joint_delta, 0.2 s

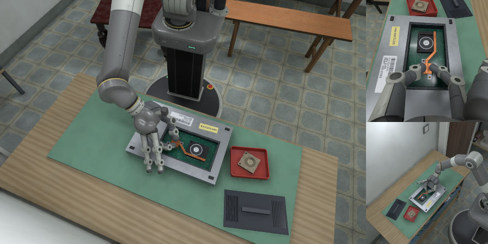R joints -1 33 -6 109 41 65 -60, 592 142 54, 7 66 -74, 100 -10 1, 6, tips 0 -14 176, 30 126 156, 0 16 179, -30 126 155. Torso joints 674. Camera 932 271 793, -49 -14 -86, -29 96 1

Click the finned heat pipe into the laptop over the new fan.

R494516503498509484501494t500533480i500500500m500449465r500500500 T498
